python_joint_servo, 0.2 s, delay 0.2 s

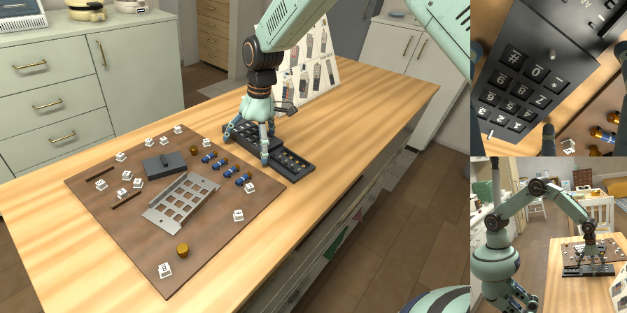R joints 19 45 83 4 44 -112, 525 -192 22, 0 0 -100, -1 100 0, 142, tips 0 -82 146, 71 41 146, -71 41 147. Torso joints 262. Base. Camera 148 299 467, 52 -57 -63, -72 -70 4
arm.servo_j([0.331, 0.789, 1.455, 0.062, 0.759, -1.949])
arm.gripper.move(0.142)
arm.move_thumb(0.000, -0.082, 0.146)
arm.move_index(0.071, 0.041, 0.146)
arm.move_middle(-0.071, 0.041, 0.147)
torso.move(0.262)
base.move(0.000, 0.000, 0.000)

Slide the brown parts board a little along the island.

arm.servo_j([0.330, 0.749, 1.467, 0.063, 0.778, -1.947])
arm.gripper.move(0.132)
arm.move_thumb(0.000, -0.069, 0.146)
arm.move_index(0.060, 0.035, 0.146)
arm.move_middle(-0.060, 0.035, 0.147)
